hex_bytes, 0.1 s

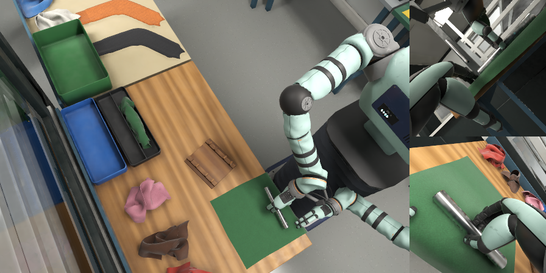R 355 1125 229, 0 100 -1, -88 0 -47, 17, tips 15 25 104, 18 54 105, 4 54 104. L 457 1164 183, -68 64 -37, 56 77 31, 79, tips 13 7 104, 18 -85 105, 3 -85 106. Base. Camera 1938, 8 91 40, 100 -8 0

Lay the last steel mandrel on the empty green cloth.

800800800800800800C5D80080080080080080080080080080080080080080080033F800800800800800800800800800800800800
